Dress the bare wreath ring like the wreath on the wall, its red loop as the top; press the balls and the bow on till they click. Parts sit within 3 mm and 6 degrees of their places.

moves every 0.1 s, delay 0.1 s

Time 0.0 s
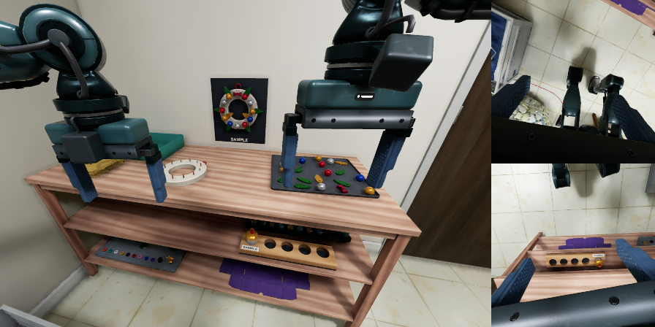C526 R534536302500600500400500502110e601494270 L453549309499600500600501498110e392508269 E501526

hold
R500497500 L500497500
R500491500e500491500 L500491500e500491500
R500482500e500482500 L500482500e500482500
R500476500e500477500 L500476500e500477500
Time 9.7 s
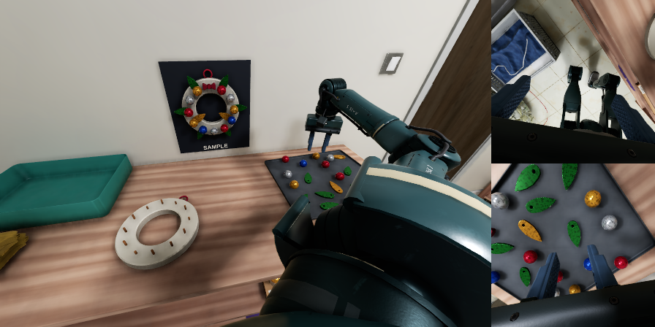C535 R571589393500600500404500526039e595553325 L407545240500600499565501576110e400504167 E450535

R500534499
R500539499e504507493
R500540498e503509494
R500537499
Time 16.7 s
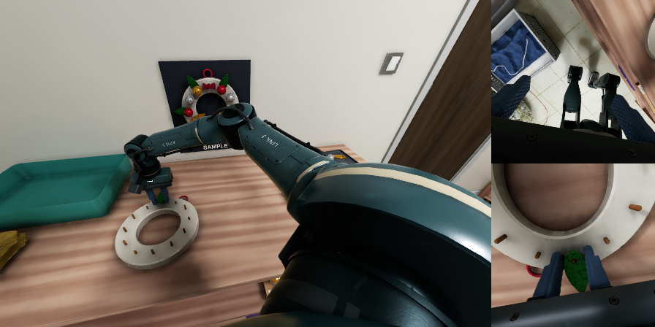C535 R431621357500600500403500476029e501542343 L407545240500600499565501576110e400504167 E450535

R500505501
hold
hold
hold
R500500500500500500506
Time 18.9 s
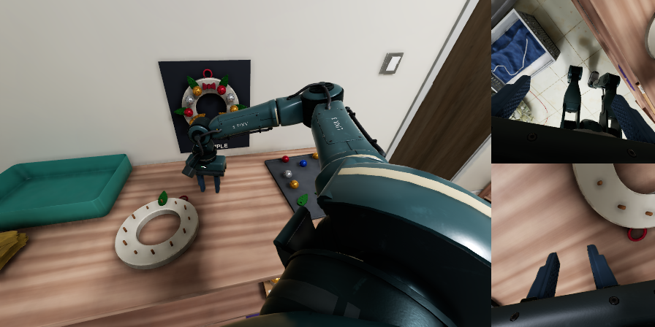C535 R478607358499600500401499512039e550534350 L407545240500600500565500576110e400504167 E450535

R559501502500511500500
R558500502500511500500
R558500502500512499500
R558500502500512499500
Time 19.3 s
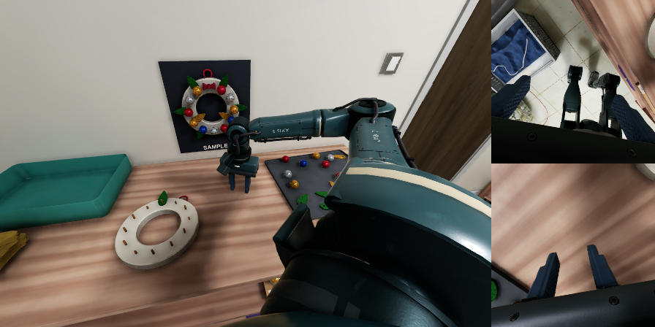C535 R502607359499600501404499528039e575541341 L407545240500600500565500576110e400504167 E450535

R558501502499512499500
R558501502499512500500e538529460
R558501502500512500500
R558503502500511500500
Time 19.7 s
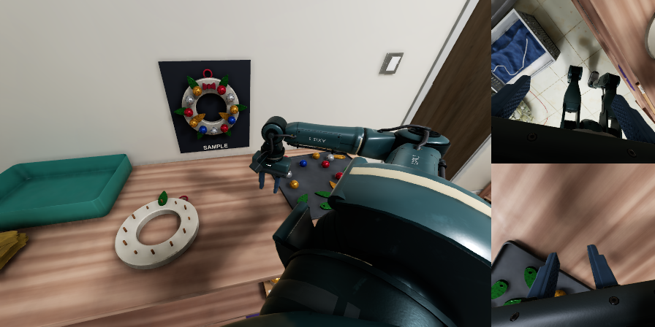C535 R527607360500600500411499545039e594552326 L407545240500600500565500576110e400504167 E450535

R554507502500511499500
R545512502500510499500e515514469
R532515501500509499500
R518517500500506499500
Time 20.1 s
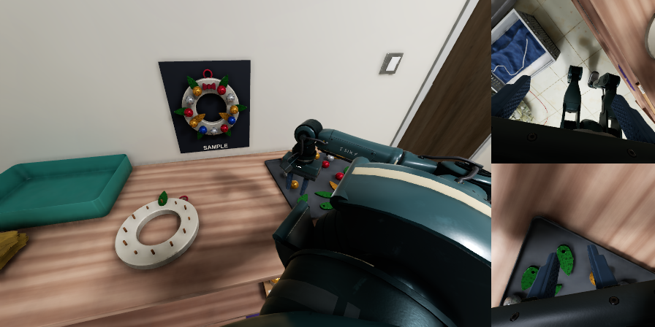C535 R549610360499600501419499559039e604560310 L407545240500600500565501576110e400504167 E450535

R508513501500504499500
hold
hold
hold
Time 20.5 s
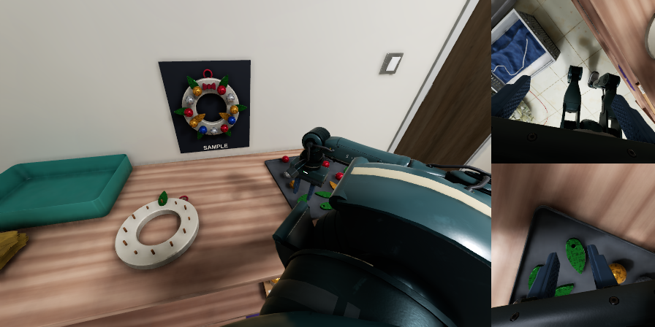C535 R554615361500600500423500564039e605561306 L407545240500600499565501576110e400504167 E450535

R501517501
R502532501e500503499
R502531501
R500518501
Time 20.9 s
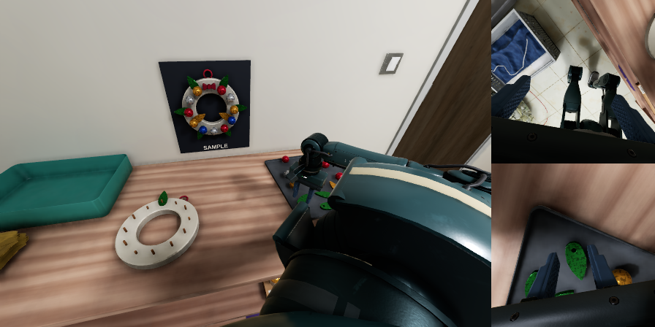C535 R554620361501600500423500564039e605562307 L407545240500600500565501576110e400504167 E450535

R500509500
R500505500
hold
hold
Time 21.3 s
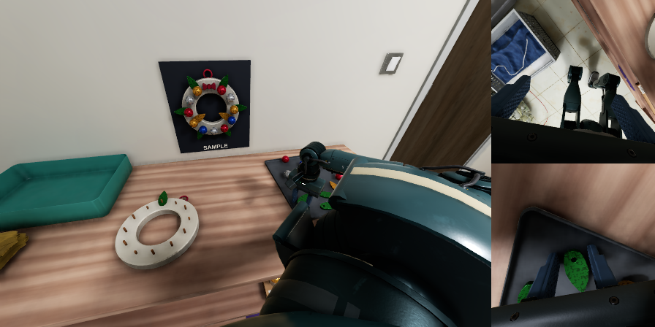C535 R554627361500600500423500564039e605562307 L407545240500600500565501576110e400504167 E450535

R500500500500499500487
hold
hold
hold
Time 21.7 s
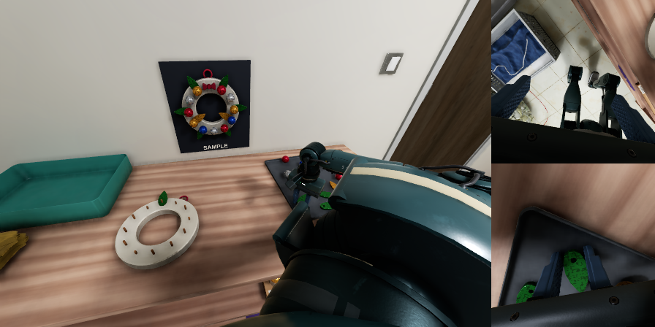C535 R554628361500600500422500563029e605562307 L407545240500600499565501576110e400504167 E450535

hold
hold
R500490500
R499479500
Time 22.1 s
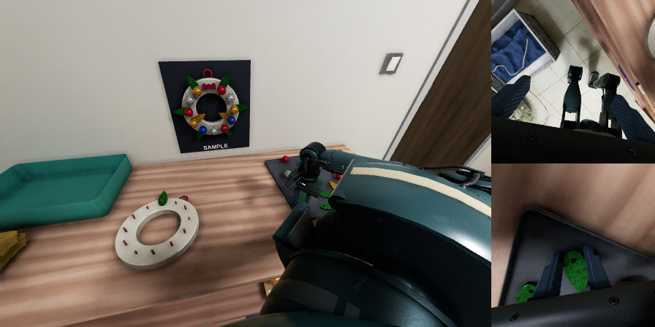C535 R554628361500600500422500563029e605562307 L407545240500600499565501576110e400504167 E450535

R498470499500501500500e501501498
R494467499e500500501
R481467498500501500500e495496512
R466472497500501500500e489494523
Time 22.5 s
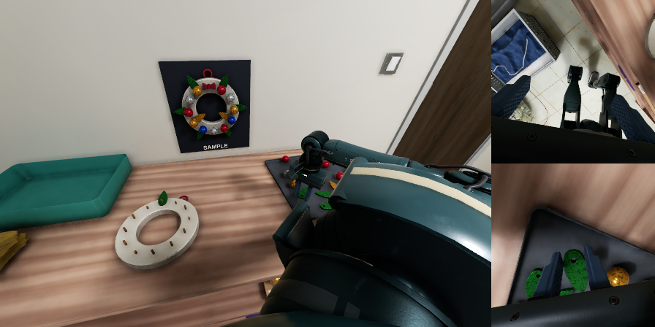C535 R553616361500600501423500564029e605561307 L407545240500600499565501576110e400504167 E450535

R455481496499502500500
R449490495
R446497495500502500500
R445499495
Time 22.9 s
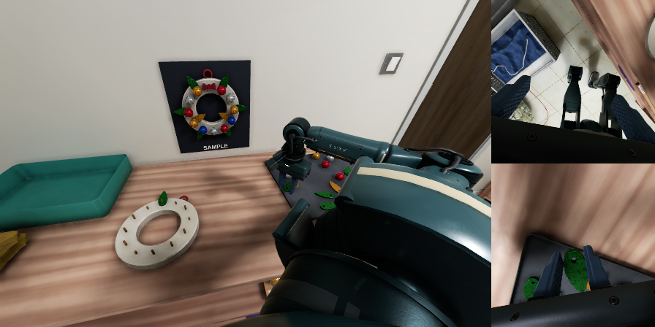C535 R536608359501600500424501565029e599557319 L407545240500600499565501576110e400504167 E450535

R445500494500502501500
R445500494500502501500
R445500495
R445500495500501501500
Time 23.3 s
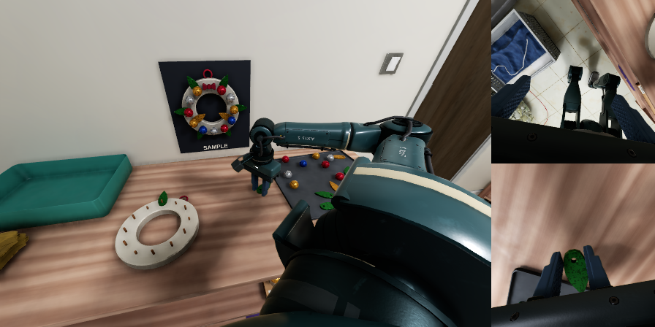C535 R513608357501600500426500567029e584546335 L407545240500600499565501576110e400504167 E450535

R444500494500502501500
R444499494
R445499495500502501500
R445500495
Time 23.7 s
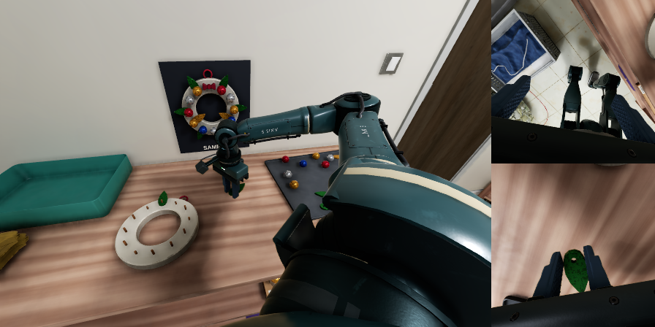C535 R490608354501600500428500569029e562537347 L407545240500600499565501576110e400504167 E450535

R445500494500501501500
R446500494501501500500
R451501495501502500500
R458503496e459498498
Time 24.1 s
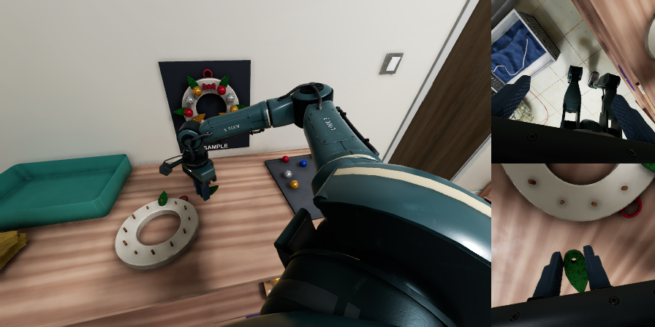C535 R467608352500600500429500571029e539533351 L407545240500600499565501576110e400504167 E450535

R469504497500501501500e469499497
R479504498
R490503499
hold
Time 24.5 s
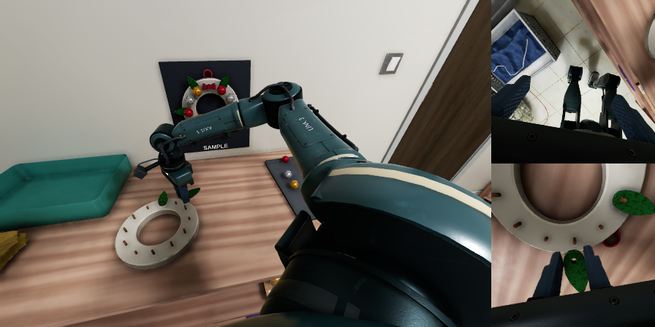C535 R453609351500600500430500572029e524533350 L407545240500600499565501576110e400504167 E450535

hold
hold
hold
R500509500
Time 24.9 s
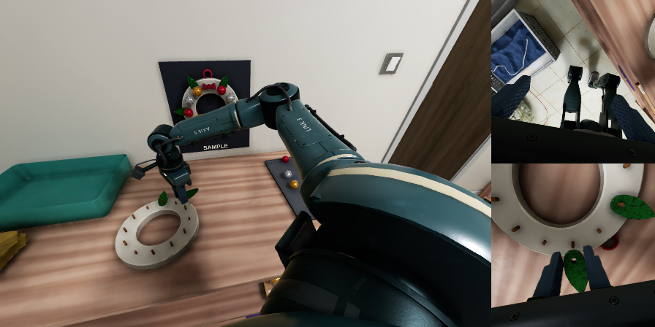C535 R452610351500600500430500572029e524533350 L407545240500600499565501576110e400504167 E450535

R500517499
R500519499
R500514500
R500510500
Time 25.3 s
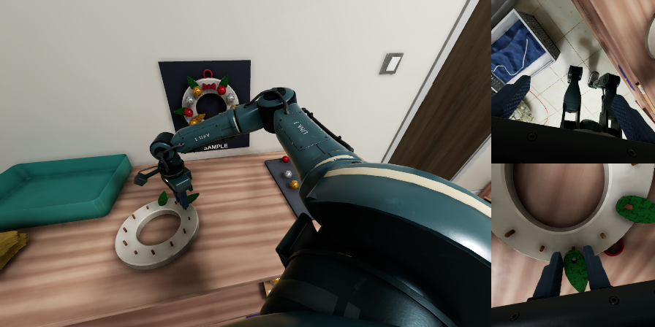C535 R452616350500600500430500572029e523536350 L407545240500600499565501576110e400504167 E450535

R500508500
R500509500
R500511500
R500511500
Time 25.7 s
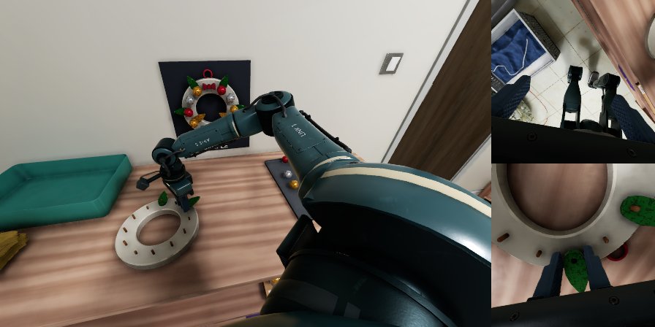C535 R452620350500600500430500572029e522538350 L407545240500600499565501576110e400504167 E450535

R500509500
hold
hold
hold
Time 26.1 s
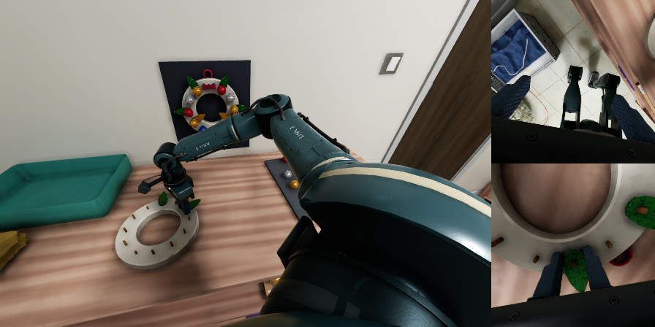C535 R452623350500600500430500572029e521539350 L407545240500600500565501576110e400504167 E450535

R500500501500499500510
R500500501500499500506
hold
hold
R500495500
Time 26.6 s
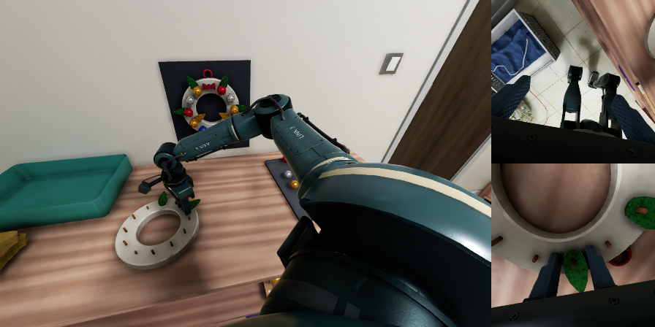C535 R452623351500600500430500571035e521539350 L407545240500600499565501576110e400504167 E450535

R500485500
R505475500500501500500
R513469500500503500500
R527472501500505500504e531484502
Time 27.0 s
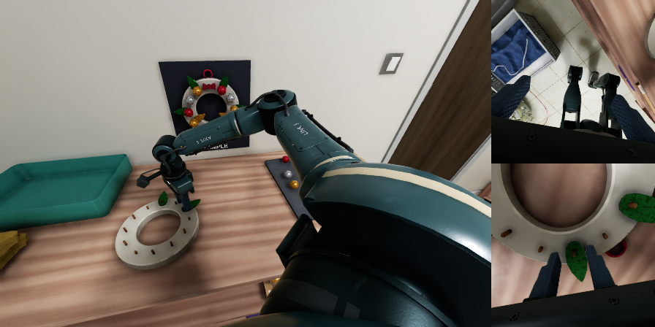C535 R454615351500600501430500572035e523537350 L407545240500600499565501576110e400504167 E450535

R542480503500507500500
R553489504499508500500
R558496504499508500500
R558499504500507499500
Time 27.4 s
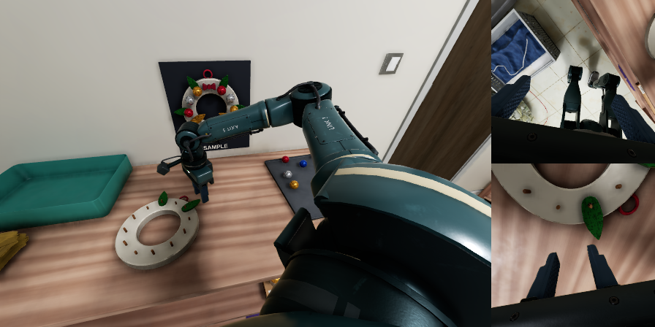C535 R472608352499600500438500579039e541533351 L407545240500600499565501576110e400504167 E450535

R558500503500507499500
R558501503500508499500
R559501504500508500500
R558500504500508500500
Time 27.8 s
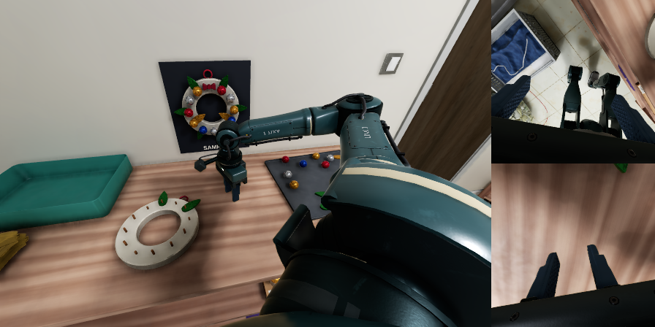C535 R496608353500600501447499585039e566538345 L407545240500600500565500576110e400504167 E450535

R558500504499507499500
R558500504499507499500
R558500504500508499500e541530459
R558500504500508499500e537530456
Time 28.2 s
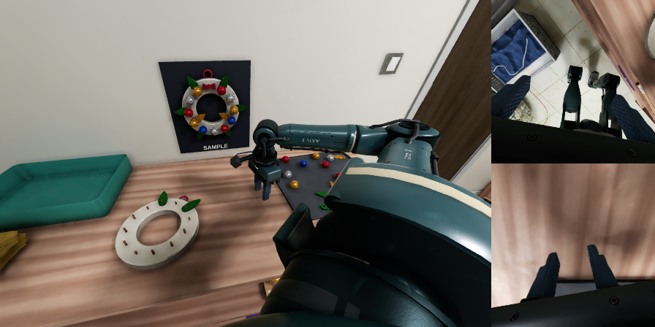C535 R521608355500600500457500590039e589548331 L407545240500600500565500576110e400504167 E450535

R557501503500507500500
R558501503500508500500
R558501504500508499500
R558501504500508499500e516511462
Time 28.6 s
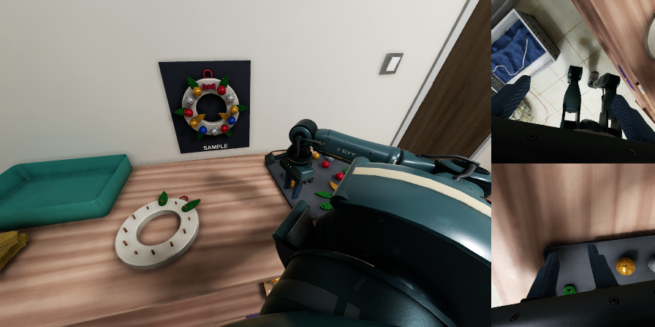C535 R545608356499600500468499595039e603559312 L407545240500600500565501576110e400504167 E450535

R558503504500507499500e513510464
R553508503500507500500e509509469
R544513503500507500500e506505476
R531516503500506499500e503504485
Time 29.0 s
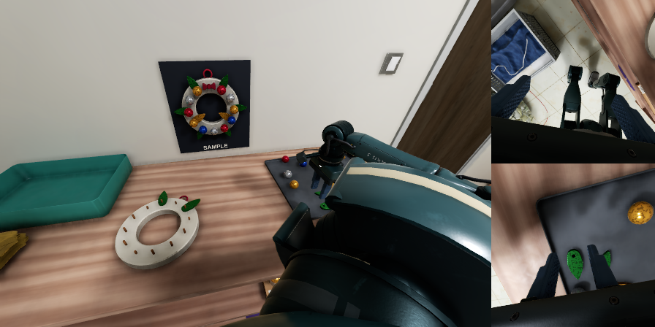C535 R568610357499600500478500597039e609563297 L407545240500600500565501576110e400504167 E450535

R517517501500504499500
R506513501
R502506500500501500500
hold
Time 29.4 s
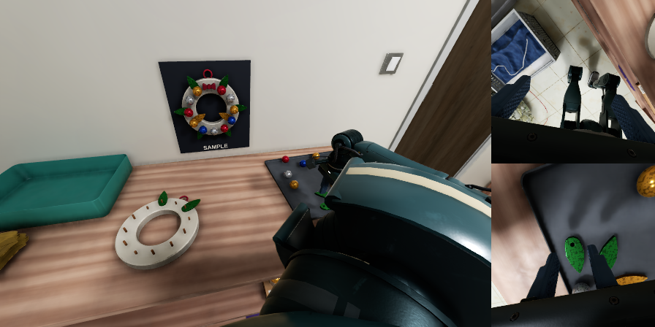C535 R574616358500600500482500598039e610564292 L407545240500600499565501576110e400504167 E450535

hold
hold
R499516499
R499531499500499500500e499506498
R500530499e498507499
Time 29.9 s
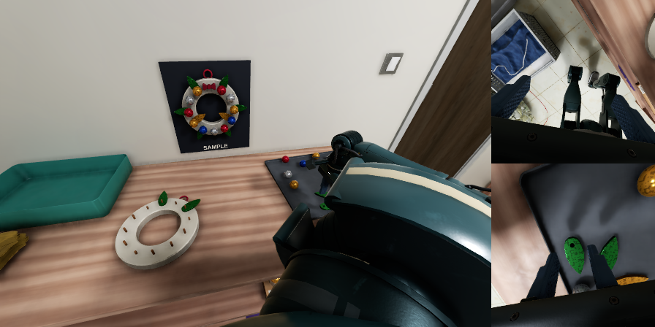C535 R574618358500600500483500599039e610565292 L407545240500600500565501576110e400504167 E450535

R500518500e499504500
R500509500e500501500
R500505500e500501500
hold
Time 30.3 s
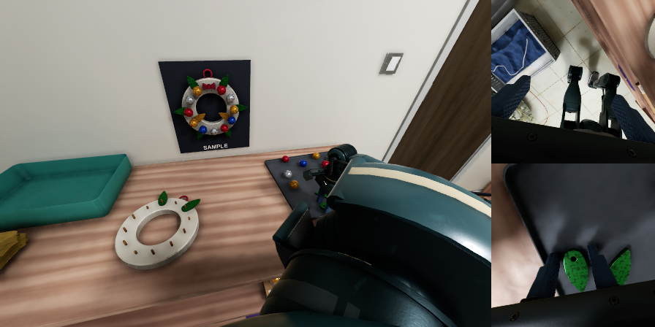C535 R574627357500600500482500598039e609566292 L407545240500600499565501576110e400504167 E450535

hold
R500501500500500500487
hold
hold
hold
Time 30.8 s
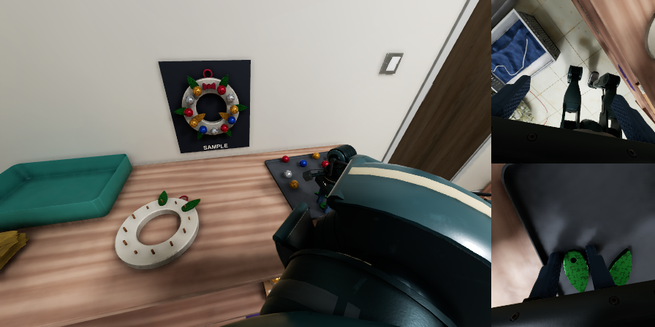C535 R574627358500600500482500598031e609566292 L407545240500600500565501576110e400504167 E450535

hold
hold
R500490500
R499479500
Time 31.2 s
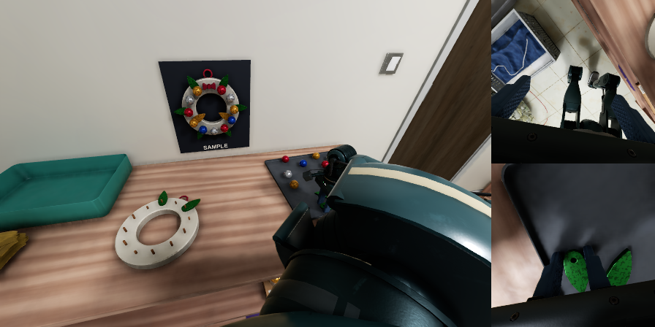C535 R574627358500600500482500598029e609566292 L407545240500600500565501576110e400504167 E450535

R497469500500501500500e501496501
R492465500500503500500e499497505
R478467499500504500500e497497513
R463472498500505500500e496488523
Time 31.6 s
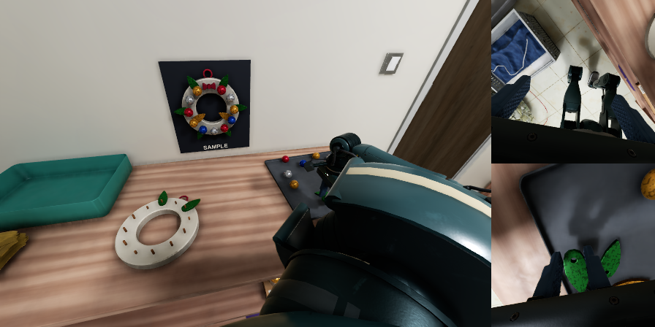C535 R573616357500600500484500599029e609565292 L407545240500600499565501576110e400504167 E450535

R451482497500506500500e494483530
R444491496499506500500e490485536
R442498495499506500500e484490540
R442499495500506500500
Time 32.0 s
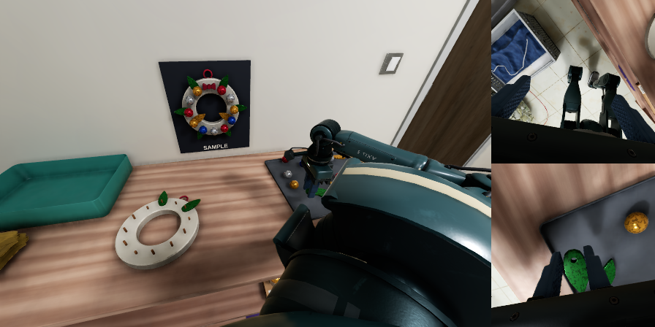C535 R554608356500600500492500600029e607559304 L407545240500600500565501576110e400504167 E450535

R442500493500506501500
R443500492500506501500
R443500491500506500500
R443500489500506500500
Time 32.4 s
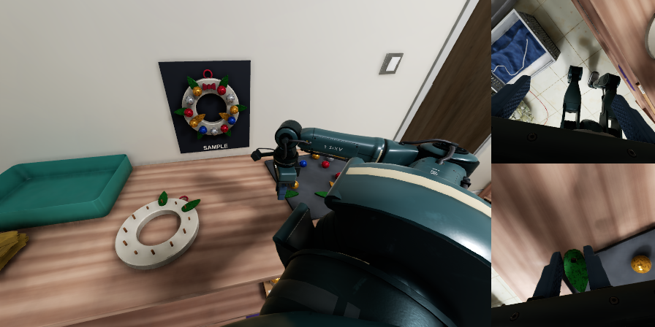C535 R530608353500600500500500600029e597553322 L407545240500600499565501576110e400504167 E450535

R443500487500506501500
R444500485500506501500
R445500484500507501500
R445500482500506501500e444479527
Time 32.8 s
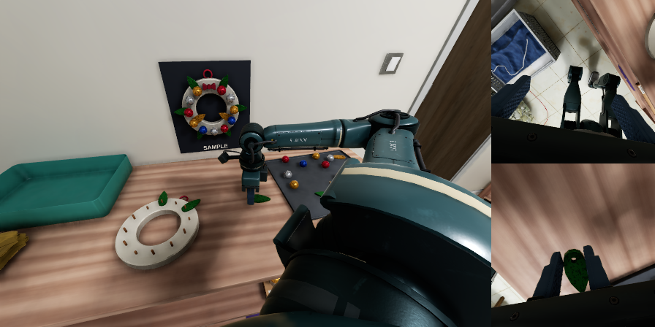C535 R506608348500600500509500600029e579543339 L407545240500600499565501576110e400504167 E450535

R445499480500506501500e442478522
R446499480501506500500
R446500478500506500500
R447500477500506501500
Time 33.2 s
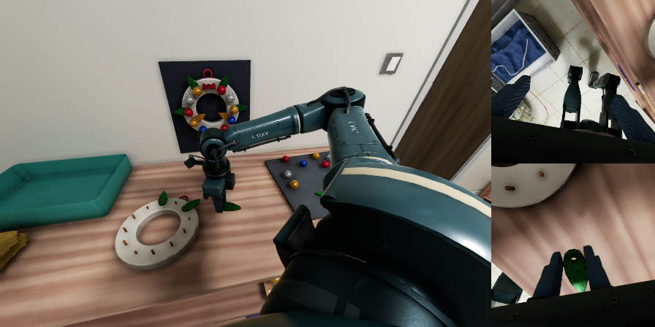C535 R483608340501600500518500598029e554534349 L407545240500600499565501576110e400504167 E450535

R452501478500505501500
R459502481500505501500
R470504486500504501500
R480505491e476498497
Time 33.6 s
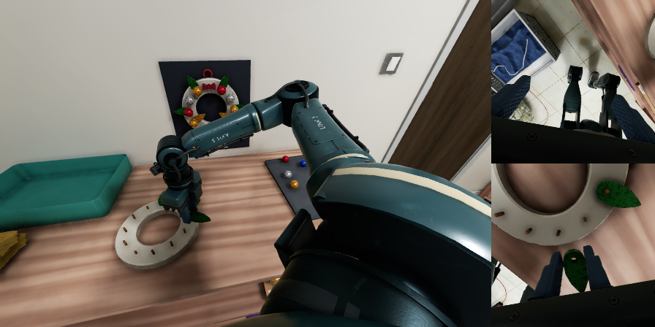C535 R463608331500600500526500597029e532532350 L407545240500600499565501576110e400504167 E450535

R490504496500501500500
hold
hold
hold
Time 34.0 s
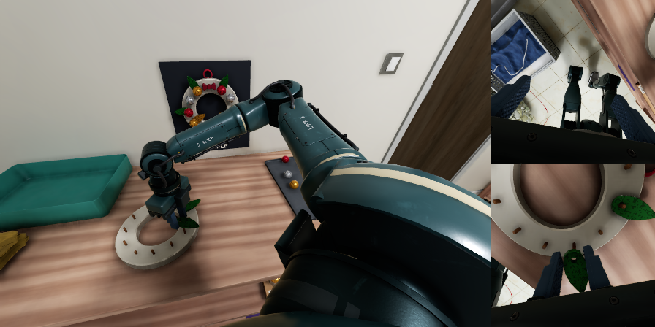C535 R457610329500600500528500596029e525532350 L407545240500600499565501576110e400504167 E450535

hold
R501508500
R502516500
R502518500500499500500
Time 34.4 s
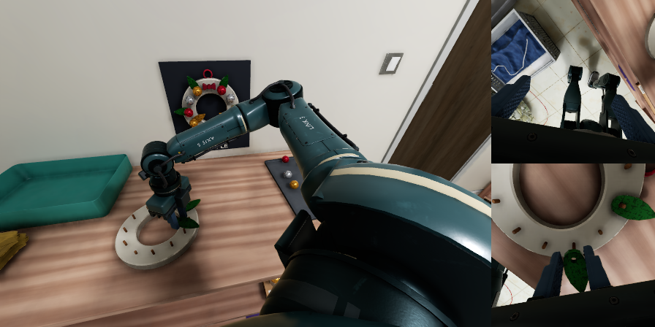C535 R457611329500600500528500596029e525532350 L407545240500600499565501576110e400504167 E450535

R501514500
R500510500
R500508500
R500509500
